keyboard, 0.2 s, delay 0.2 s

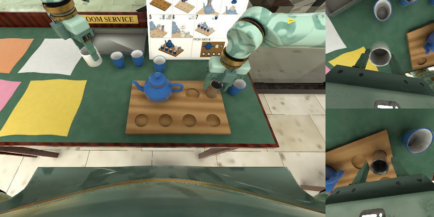R 202 383 289, 0 100 0, 100 0 -9, 64. L -261 300 373, -1 100 0, 81 0 -58, 54. Base. Head 0 63. Camera 1271, 0 89 45, 100 0 0

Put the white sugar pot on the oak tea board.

R> r17 w1 L> d34 r9 s5 e2 x5
